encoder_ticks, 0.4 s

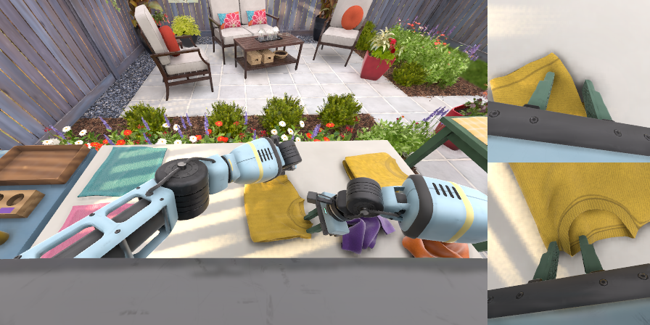R joints 84 64 -96 125 -110 56 -25, 341 -218 809, 1 32 -95, 100 -3 0, 32. L joints 88 -18 -95 41 -131 65 70, 578 -132 797, 43 -1 -90, -2 -100 0, 45. Torso joints 454. Base. Head 0 52. Camera 160 0 1363, 62 0 -78, 0 -100 0
3000,2776,955,3475,796,2687,1760,32,3047,1839,971,2520,554,2792,2847,45,454,0,0,2048,2047,2634

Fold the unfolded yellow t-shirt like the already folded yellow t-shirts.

2994,2773,953,3471,790,2683,1762,28,3048,1855,968,2543,552,2795,2855,35,454,0,0,2048,2049,2634
